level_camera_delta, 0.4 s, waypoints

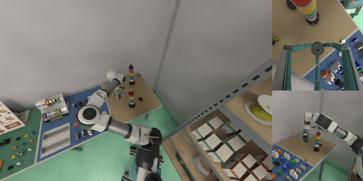R -181 793 521, 0 100 0, -79 0 -61, 45, tips 0 -28 198, 25 14 199, -25 14 199. Base. Head -74 53. Camera 947, 0 80 60, 100 0 0

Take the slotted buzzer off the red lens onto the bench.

R485605495500500500486t500508498i487492496m513494497 B500500500
